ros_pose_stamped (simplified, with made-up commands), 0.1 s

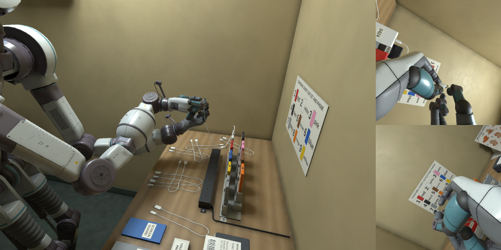R 787 174 373, 93 36 -1, 36 -93 0, 9, tips 24 37 134, 26 79 136, 9 55 91. L 793 181 344, 31 -40 86, -94 -27 22, 0, tips 21 -48 153, 24 -70 155, 9 -55 79. Base. Camera 611 -797 718, 9 89 -44, 100 -10 2
right_pose: {position: {x: 0.7867, y: 0.1736, z: 0.3728}, orientation: {x: -0.699, y: -0.129, z: -0.692, w: 0.127}}
right_gripper: {position: 0.0090}
right_thumb: {thumb_x: 0.0242, thumb_y: 0.0374, thumb_z: 0.1337}
right_index: {index_x: 0.0264, index_y: 0.0787, index_z: 0.1355}
right_middle: {middle_x: 0.0087, middle_y: 0.0548, middle_z: 0.0907}
left_pose: {position: {x: 0.7926, y: 0.1810, z: 0.3440}, orientation: {x: 0.256, y: -0.061, z: 0.756, w: 0.599}}
left_gripper: {position: 0.0000}
left_thumb: {thumb_x: 0.0213, thumb_y: -0.0476, thumb_z: 0.1527}
left_index: {index_x: 0.0243, index_y: -0.0702, index_z: 0.1549}
left_middle: {middle_x: 0.0089, middle_y: -0.0555, middle_z: 0.0788}
base: {forward: 0.0000, left: 0.0000, turn_left: 0.000}

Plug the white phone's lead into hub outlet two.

right_pose: {position: {x: 0.7611, y: 0.1469, z: 0.3787}, orientation: {x: -0.700, y: -0.133, z: -0.691, w: 0.126}}
right_gripper: {position: 0.0094}
right_thumb: {thumb_x: 0.0240, thumb_y: 0.0375, thumb_z: 0.1336}
right_index: {index_x: 0.0263, index_y: 0.0788, index_z: 0.1355}
right_middle: {middle_x: 0.0087, middle_y: 0.0547, middle_z: 0.0924}
left_pose: {position: {x: 0.7930, y: 0.1815, z: 0.3371}, orientation: {x: 0.277, y: -0.090, z: 0.754, w: 0.589}}
left_gripper: {position: 0.0003}
left_thumb: {thumb_x: 0.0227, thumb_y: -0.0601, thumb_z: 0.1480}
left_index: {index_x: 0.0263, index_y: -0.0562, index_z: 0.1499}
left_middle: {middle_x: 0.0089, middle_y: -0.0555, middle_z: 0.0786}
